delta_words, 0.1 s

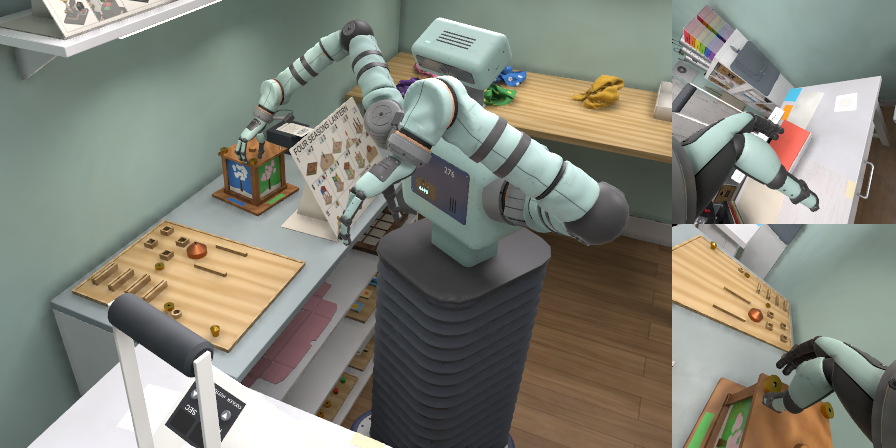R -246 857 1652, 0 100 0, -82 0 -57, 35, tips 12 16 104, 20 64 106, 6 63 105. L 54 524 788, 0 100 0, 83 0 55, 81, tips 13 10 103, 18 -89 104, 3 -90 105. Base. Camera 1036, 0 55 83, 100 0 0

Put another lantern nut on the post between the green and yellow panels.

R left 9 up 13 near 20 ccw 11t500500500i500500500m500500500 L right 0 tipaway 0 B500500500
